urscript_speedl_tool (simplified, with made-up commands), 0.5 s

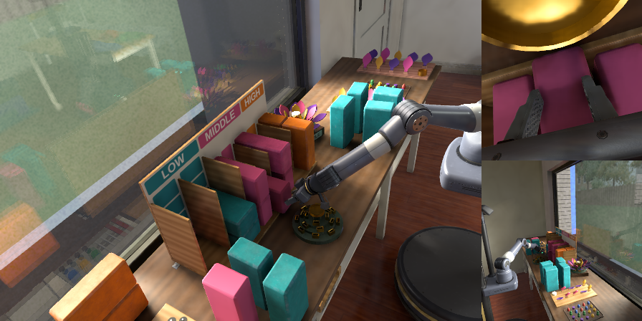R 46 1010 1061, -59 71 39, -56 0 -83, 49. Base. Camera 1094, -9 60 80, 99 16 0

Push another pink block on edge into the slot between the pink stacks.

speedl(in_tool([-0.053, 0.001, 0.053, 0.00, 0.00, 0.00]), a=5)
rq_move(141)
set_base([0.000, 0.000, 0.000])
